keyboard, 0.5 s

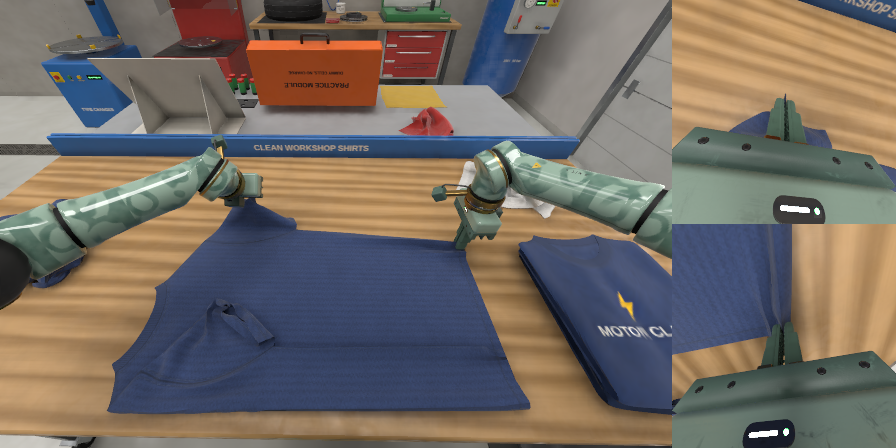R 293 481 408, 0 100 0, 0 0 100, 4. L -218 426 525, 0 74 68, 100 1 0, 3. Base. Head 0 46. Camera 1333, 0 72 70, 100 0 0

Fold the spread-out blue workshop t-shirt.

R> r16 s13 i3 x2 L> a3 r56 s60 x3
